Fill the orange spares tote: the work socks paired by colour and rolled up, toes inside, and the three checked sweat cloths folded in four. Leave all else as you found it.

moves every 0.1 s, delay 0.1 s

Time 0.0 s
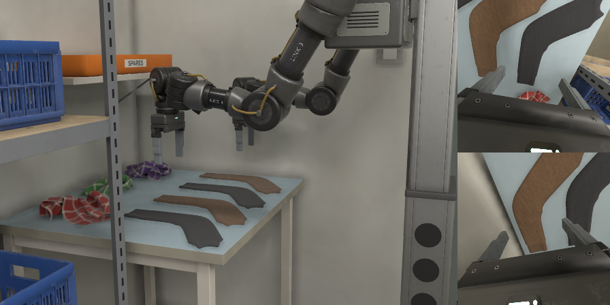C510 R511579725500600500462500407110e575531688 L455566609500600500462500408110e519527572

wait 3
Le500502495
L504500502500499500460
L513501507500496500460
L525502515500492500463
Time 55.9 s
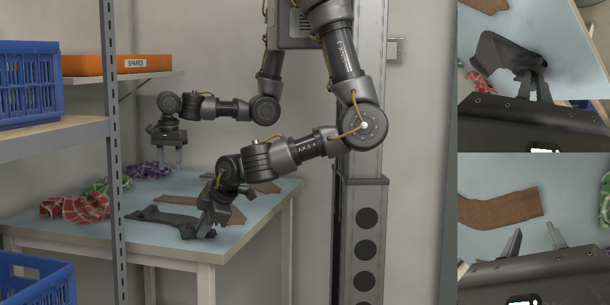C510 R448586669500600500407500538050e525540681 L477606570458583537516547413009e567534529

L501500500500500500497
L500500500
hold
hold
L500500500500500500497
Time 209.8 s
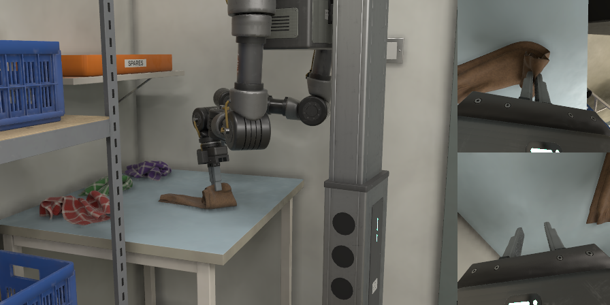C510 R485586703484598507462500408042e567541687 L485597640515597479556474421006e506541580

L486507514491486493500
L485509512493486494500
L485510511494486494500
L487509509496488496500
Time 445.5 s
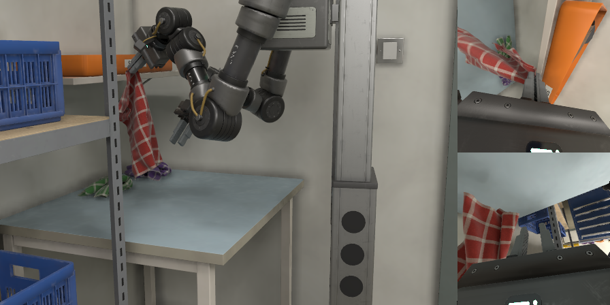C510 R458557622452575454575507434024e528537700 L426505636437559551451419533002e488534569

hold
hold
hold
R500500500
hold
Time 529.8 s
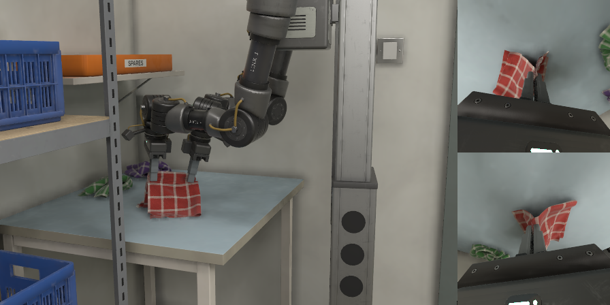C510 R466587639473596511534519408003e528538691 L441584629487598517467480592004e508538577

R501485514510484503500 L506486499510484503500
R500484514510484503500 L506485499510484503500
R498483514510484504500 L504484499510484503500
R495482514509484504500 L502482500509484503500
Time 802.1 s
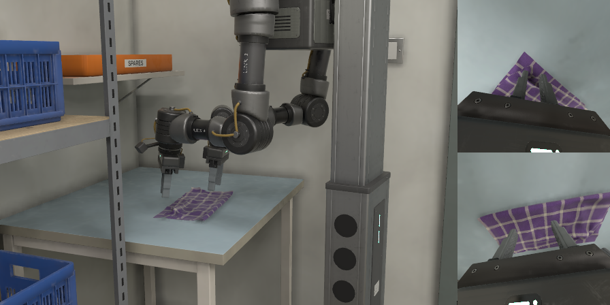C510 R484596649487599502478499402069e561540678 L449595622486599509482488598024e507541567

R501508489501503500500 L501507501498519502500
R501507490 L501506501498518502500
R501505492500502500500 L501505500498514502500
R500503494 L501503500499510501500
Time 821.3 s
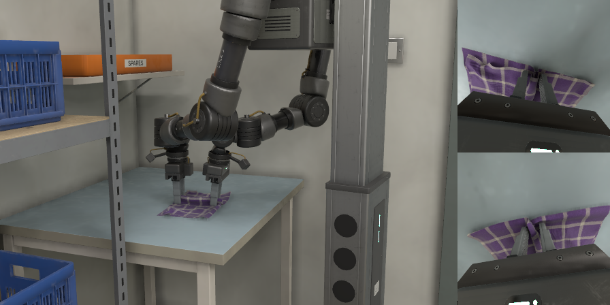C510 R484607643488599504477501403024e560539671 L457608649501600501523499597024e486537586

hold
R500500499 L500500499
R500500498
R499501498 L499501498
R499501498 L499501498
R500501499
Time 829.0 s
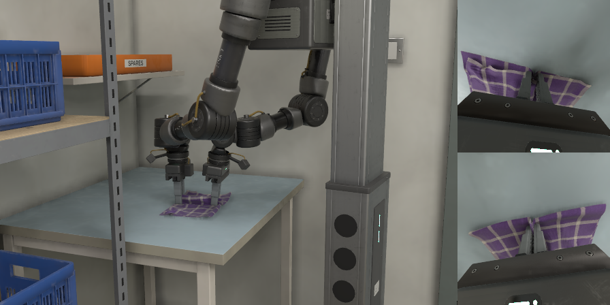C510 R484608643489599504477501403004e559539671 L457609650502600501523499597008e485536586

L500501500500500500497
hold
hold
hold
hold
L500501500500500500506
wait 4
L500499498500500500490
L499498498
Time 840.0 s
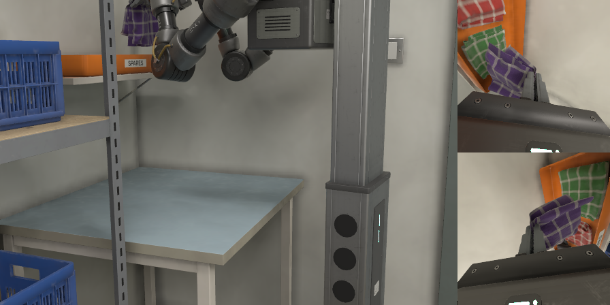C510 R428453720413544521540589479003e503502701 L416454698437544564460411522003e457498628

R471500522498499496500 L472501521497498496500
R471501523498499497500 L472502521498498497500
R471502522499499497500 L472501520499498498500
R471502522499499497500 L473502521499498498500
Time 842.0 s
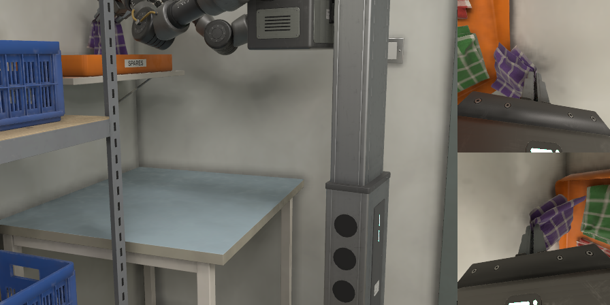C510 R395463743418556514552582477003e491481702 L384464719437555555448418523003e445476630

hold
L502499500
hold
hold
hold
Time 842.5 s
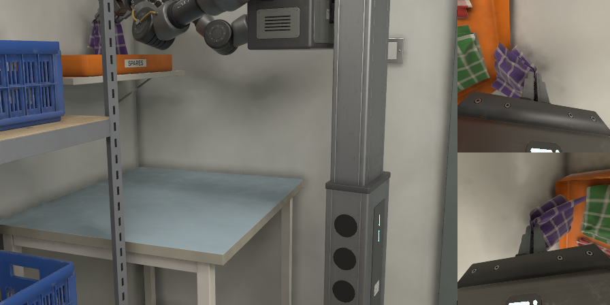C510 R395463743418556514552582477003e491481702 L385464719437555555448418523003e445476630

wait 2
R499504500500498500500 L501504499500498500500
R498508501500495499500 L502509499500495499500
R497514501499492499500 L503515498499492499500
R497517502499491498500 L505518498499490498500
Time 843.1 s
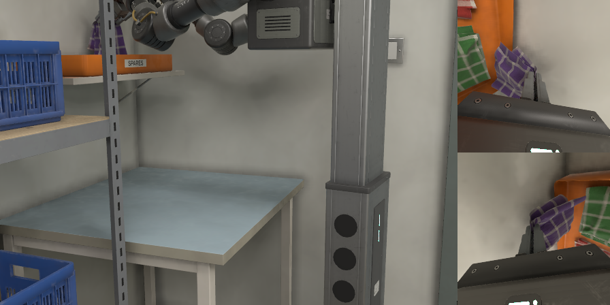C510 R394466743418556509554582480003e491480701 L385467719435556551446418520003e445477630

R499519501500493498500 L506519498499491498500
R503516499501496498500 L507517498499494498500
R510512496501500498500 L510512496499498498500
R516507493500503498500 L514507493499501498500
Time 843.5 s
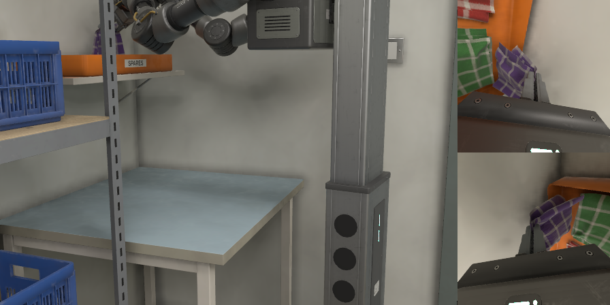C510 R395472743419558504557580484003e491481700 L387473718432558544443420517003e445479629

R519504492500505498500 L516504492499503498500
R520504491500505497500 L516504492499504498500
R520505492500504497500 L516505493499504498500
R519506492499504497500 L516506494499504498500
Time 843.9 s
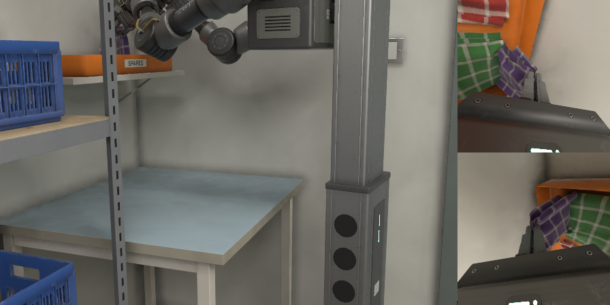C510 R403474739421561510559578480003e495490699 L394475715435560547441422520003e447485628

R519507493499503498500 L516507494498503498500
R518508493499503498500 L516508493499503497500
R518508493499503497500 L516509493499503497500
R517509492500503497500 L516510493499503498500
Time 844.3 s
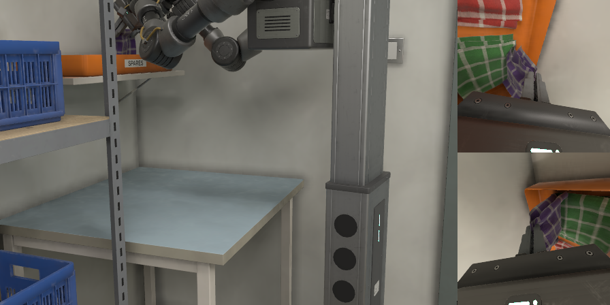C510 R410477737424564512560576476003e498496698 L400478713440563549440424524003e451491627

R515509494500503498500 L513509495499502499500
R511507496500502498500 L509507496499501499500
R507504498 L506504498
R503502498 L504503499500500499500
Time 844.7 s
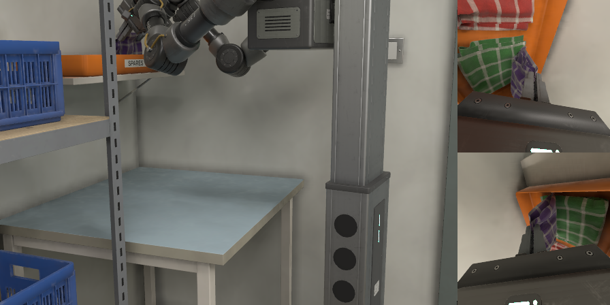C510 R415480735426565515561575474003e501500698 L404481711441564549439425526003e453495627

hold
R501500499 L500500499
hold
hold
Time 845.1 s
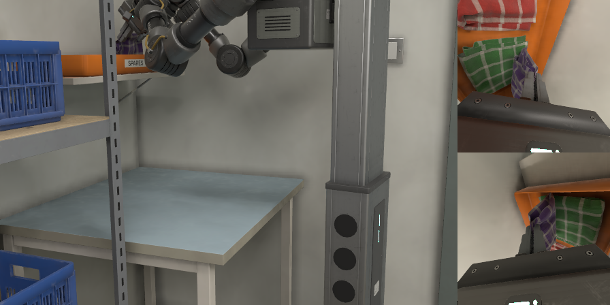C510 R415480735426566515561575474003e501501698 L405482711442565549439425526003e453495626

R500500500
R501501499500501500500 L502501500
R504504498500501499500 L504504498499501499500
R508508497499501498500 L507508497499501498500
R511511496499501497500 L510511496499501497500
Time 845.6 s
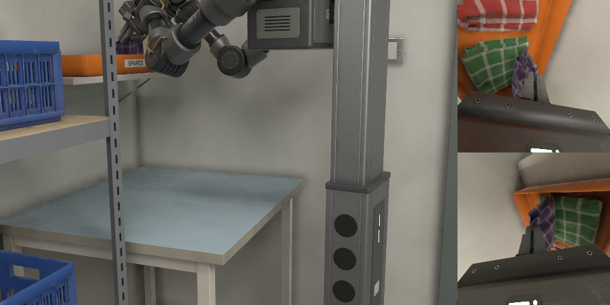C510 R416481734427566515562574474003e502501699 L406483710443566549439426527003e454496626

R513513495499501496500 L513514495499501496500
R514514494499502496500 L514515494498501496500
R513516495499501496500 L512516495498501496500
R511517496499501496500 L510517496498500497500
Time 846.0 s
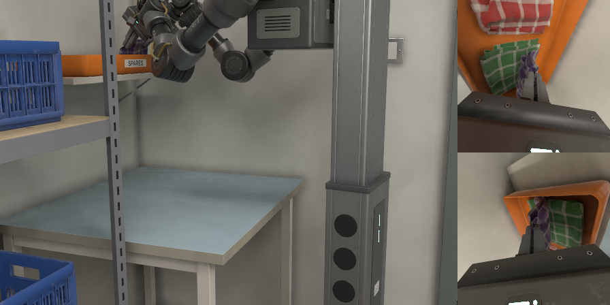C510 R421486732430570516564571471003e505505699 L411488708446569549436429529003e457500626

R508518497499500497500e509510501 L508519497499500497500
R507518497499500497500 L507519497499500497500
R506517497499500497500 L506517497499500497500
R505513498499500498500 L505513497499500498500
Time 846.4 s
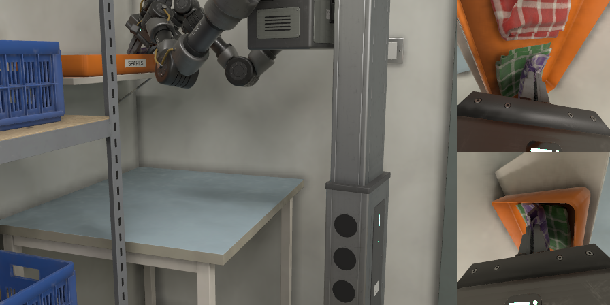C510 R424493731433573515567568470003e509509699 L414495707449572548433433530003e460504625

R504509499499500499500 L503509498499500499500
R502506499499500499500 L502506499
R501503499
L501501500
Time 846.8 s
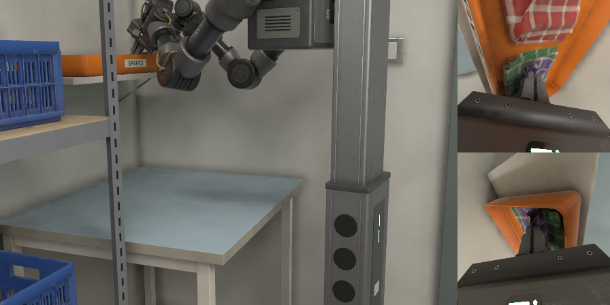C510 R426497730435574514569566469003e510511698 L415498707450573547432434531003e462507624

hold
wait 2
R502498499 L502498499
R505496498 L504496498
R508494496 L508494497
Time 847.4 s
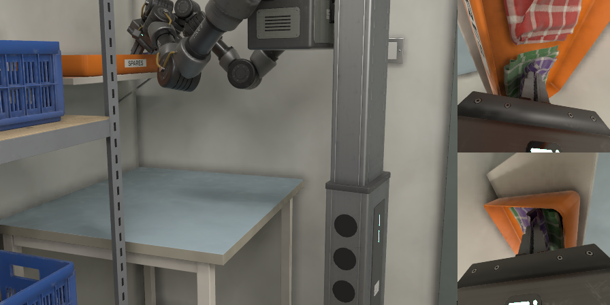C510 R426497730435574514569566469003e510511698 L415498707450573547432434531003e462507624

R510493496 L510492496
R509493496 L510493496
R507494497 L507494497
R504496498 L504496498
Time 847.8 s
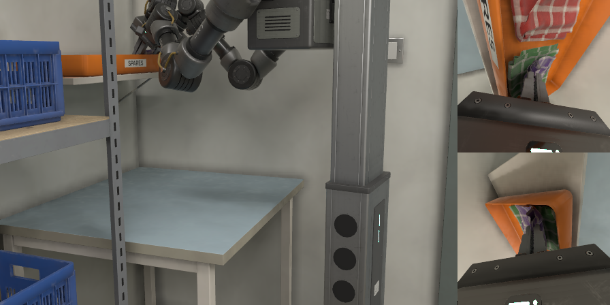C510 R430494729435574514568566469003e511512698 L419496705450573547432434531003e463507624

R502498499 L502498499
hold
hold
R500499500500500500511 L501499500500500500511
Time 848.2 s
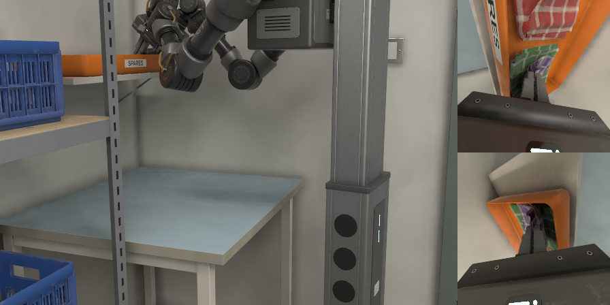C510 R430493729435574514569566469003e511512698 L419495705450573547432434531003e463507624

hold
R501498500 L500498500
R501498499501500501500 L500498500
hold
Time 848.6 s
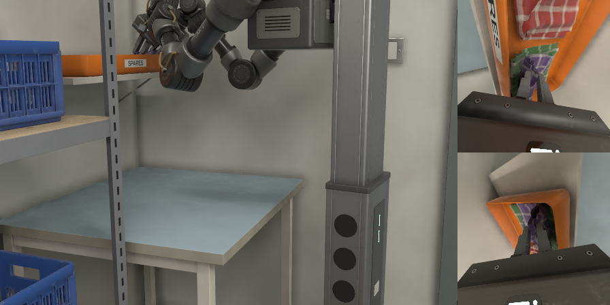C510 R430493729435574514569566469014e511512698 L420495705450573547432434531014e463507625

L501499499
R500499500
hold
hold
hold
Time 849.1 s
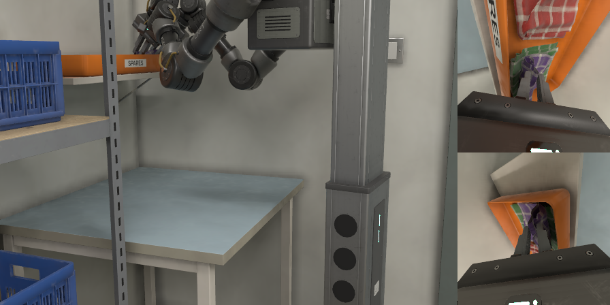C510 R430492728434574515568567470014e511512698 L420494705450573547432434531014e463507625

R503496499500500501500 L503496499501500501500
R506492498501500502500 L506491498501500503500
R510487496501500503500 L510486496502500504500
R512484494502500504500 L512483495502500504500
R512482494502500505500 L512482495502500504500
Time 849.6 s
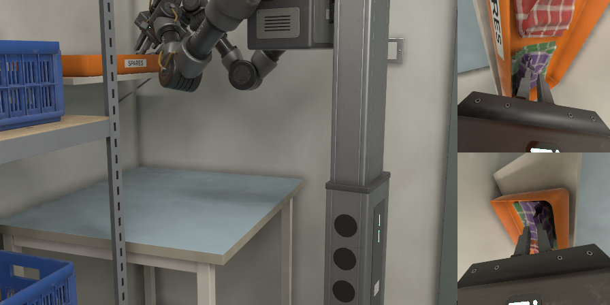C510 R433489728432572515566569470014e511512698 L422491704448570548434431530014e462507624

R510481496502500505500 L509481496502500505500
R505479499502500505500 L504478498503500506500
R500477500503500506500 L500477500503500506500
R496476501503500506500 L497475501503500506500
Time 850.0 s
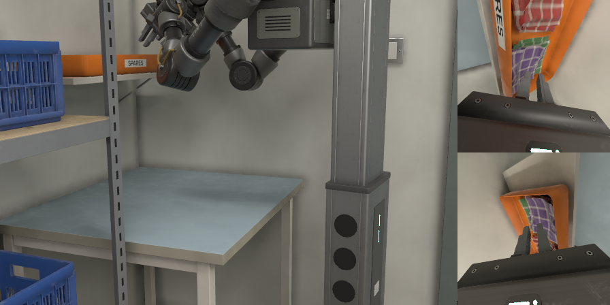C510 R436482726428567517562574472014e511512698 L425484702443566550439426528014e461506624

R496476501503500506500 L496476501502500506500
R497479501502500505500 L497479501502500505500
R498485501502500504500 L498485501502500504500
R499490501501500503500 L499490501
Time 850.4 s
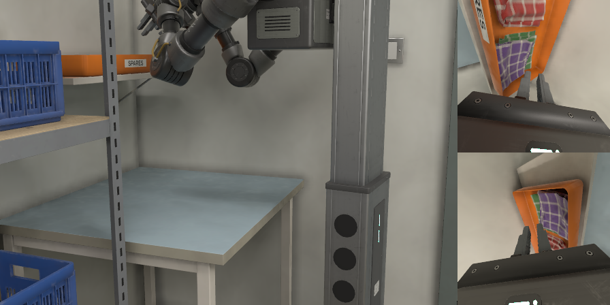C510 R435473727422560520555580475014e508509699 L424474703438559552445420525014e456501624

R499494500501500502500 L499494500501500502500
hold
hold
hold
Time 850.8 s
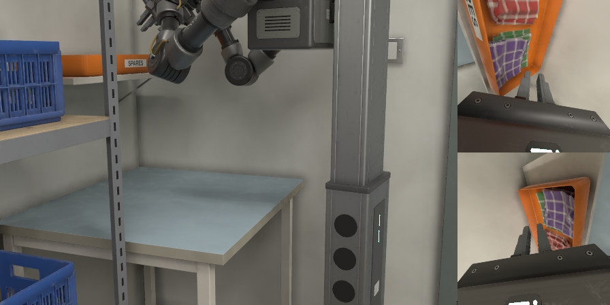C510 R434471727421558520553581476014e508509699 L424472703437557553447419524014e455500624

R494501503 L494501503499500499500
R487503506499499498500 L487502506499500498500
R478504509498499497500 L479504509499500497500
R472506511498499496500 L472506511498499496500
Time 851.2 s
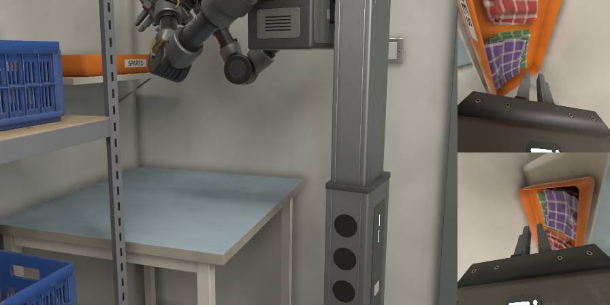C510 R430471729422560519555580476014e506506699 L420473705438559552445420525014e455499625

R468506513498499496500 L468506512498499496500
R468506513498498496500 L469505512498499496500
R474504511498499497500 L475505511499499496500
R481503508498499498500 L482503508
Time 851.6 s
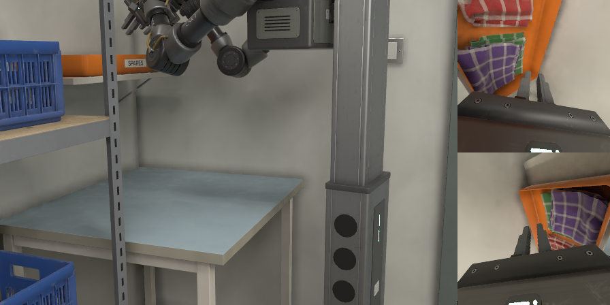C510 R419474733425564516560576475014e502501700 L409475709441563550441424526014e454495628

R489501505499500499500 L489502505500500499500
R494501502 L493500502
R497499501500500500500 L497499501500500499500
hold
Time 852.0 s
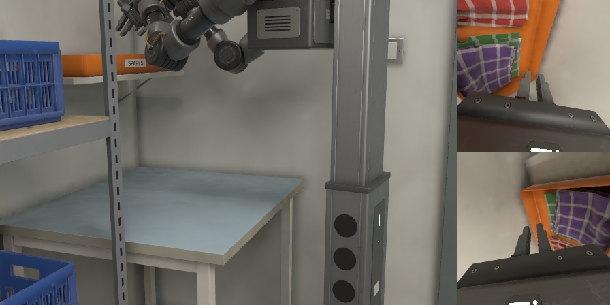C510 R415474735426565515561575474014e499497700 L404476711442565550439425526014e453492629

hold
hold
R503500499500500500540 L502499496497501503540
R506499498500500501540 L503498492495503506540
R509498497501500501540 L505496487492505509540
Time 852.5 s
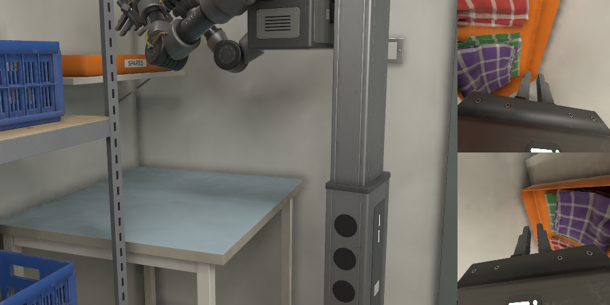C510 R415474735426565515561575474016e500497700 L405475710441565549441425528017e453492629

R511497496501500501540 L506495484490507511540
R512496495501501501540 L507493482488508513540
R513497496501501502540 L507493482487508513540
R512497496501500502540 L507493482487508513540
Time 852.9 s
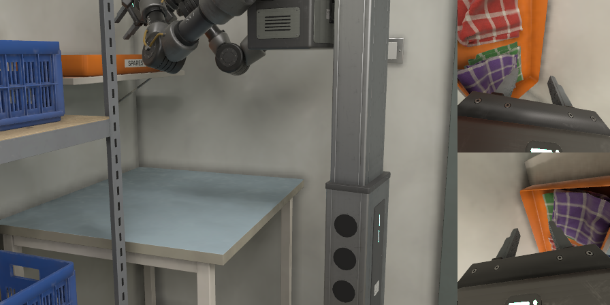C510 R419473733425564516559576474074e501500700 L407473704436562546456422544075e451494625

R512497497501500502529 L508494483488508513528
R512497496 L507494483488507513500
R512498496501500501500 L507494482488507513500
R512497496501500502500 L507493483488507513500
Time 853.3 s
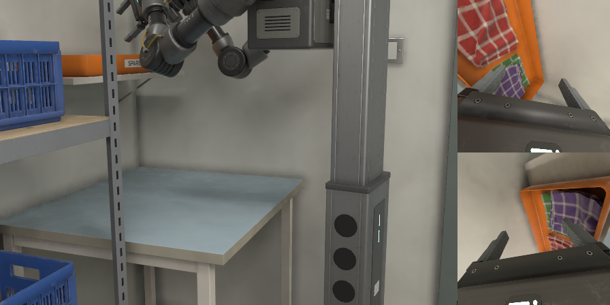C510 R424472732423562517558578475110e503503699 L410471697430557543475424560110e450496622

R513497496501501502500 L507494483488508513500
R513497496501501502500 L507493483488508513500
R512497497 L507493483488508512500
R512497496501500502500e505506501 L508493483488507513500
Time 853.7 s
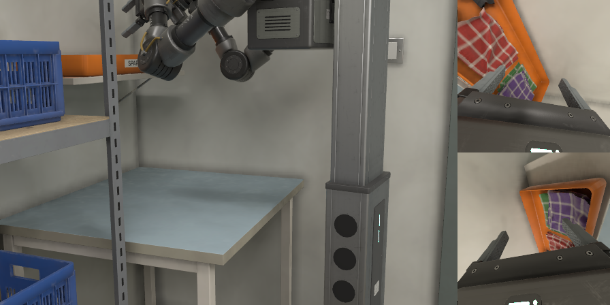C510 R429471731422560519555580476110e505505698 L413468691425551542496433574110e450499619

R512497496 L507494483488507513500
R512498496501500502500 L507493483488507513500
R512496496 L507493483488508513500
R512497496501500502500 L508493483488508513500
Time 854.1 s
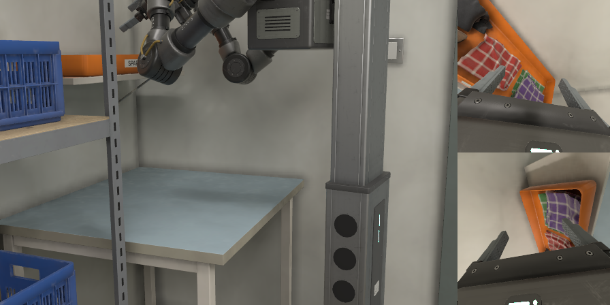C510 R433470729421558519554581477110e506507698 L415466685421545542512445582110e449501617

R512497496 L508493483488507513500
R512498496501501502500 L508493484488507513500
R512497496 L508494484488507512500
R513497496501501502500 L508494484488508513500
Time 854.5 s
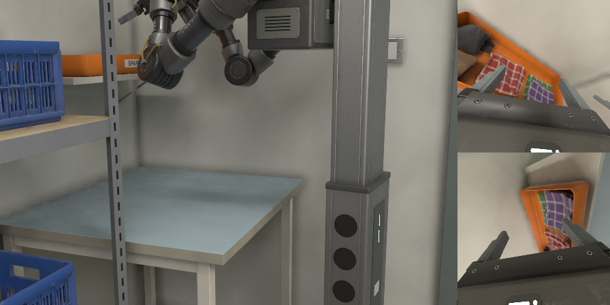C510 R438469728419556520551583478110e508509698 L418463678418538543529462588110e450504614

R513496496 L508492484488508513500
R512497496501500501500 L507493483488507513500
R511497497501500501500 L508493484488507512500
R510498498501500502500 L507494487490506510500
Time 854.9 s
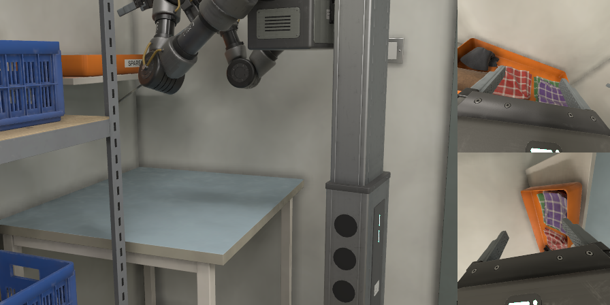C510 R443468726418553521549584478110e510511698 L422460671417530547545486588110e451508611

R508498498 L505496491493505508500
R505499499 L503497494496503505500
R503499499 L501498496497502503500
hold
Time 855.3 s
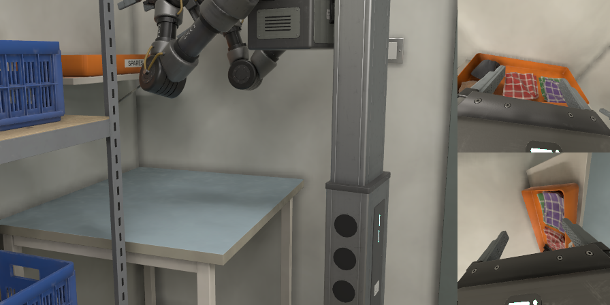C510 R446467725417552522548585479110e511512697 L423459668417526549551499586110e452509609

hold
hold
hold
hold
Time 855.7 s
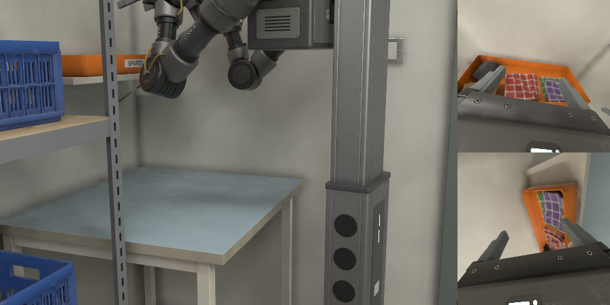C510 R446467725417552522548585479110e511512697 L423459667417526550551500586110e452510609

hold
hold
hold
R500500500
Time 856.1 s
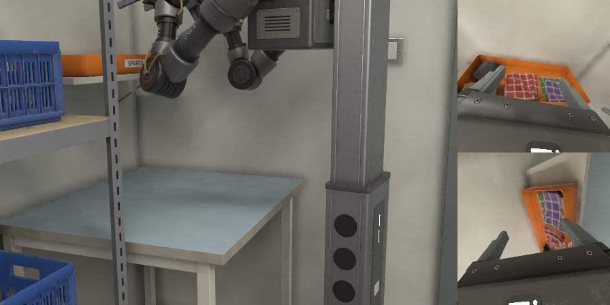C510 R446467725417552522548585479110e511512697 L423459667417526550551500586110e452509609

hold
hold
hold
hold
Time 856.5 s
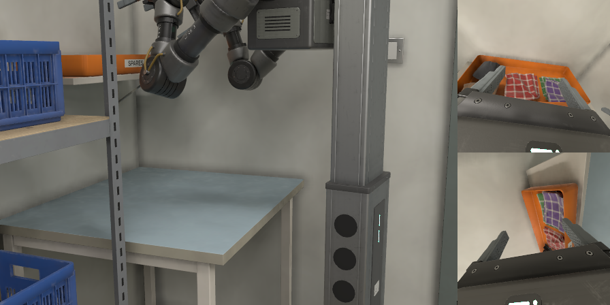C510 R446467725417552522548585479110e511512697 L423459667417526550551500586110e452509609

done
